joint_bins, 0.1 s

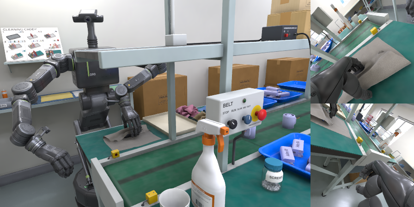R joints 66 42 -78 41 135 -47 -81, 626 -341 -27, 14 16 -98, 65 73 21, 26, tips 15 26 125, 21 67 125, 4 67 125, -13 68 121, -28 69 109. L joints 90 16 -114 99 39 -69 103, 498 8 16, 2 1 -100, -100 0 -2, 78, tips 15 -1 125, 21 -93 125, 4 -94 125, -13 -93 122, -28 -95 107. Torso joints 247. Base. Camera 1483 -398 461, -83 48 -27, 51 86 -5

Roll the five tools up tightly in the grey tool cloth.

128 128 128 128 128 128 128 68 128 128 128 128 128 128 128 128 128 128 128 128 128 128 128 128 128 128 129 128 128 128 171 128 125 128 128 130 128 128 129 128 128 128 128 128 128 128 128 128 128 128
